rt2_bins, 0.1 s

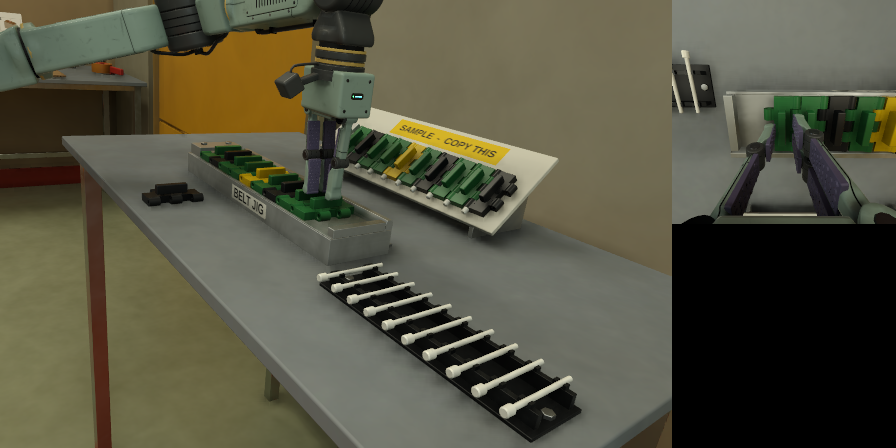R 606 -457 80, 0 0 -100, 1 100 0, 21. Base. Camera 190 -1006 269, 59 73 -34, 80 -59 11

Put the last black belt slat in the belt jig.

0 122 139 133 128 128 128 190 128 128 128
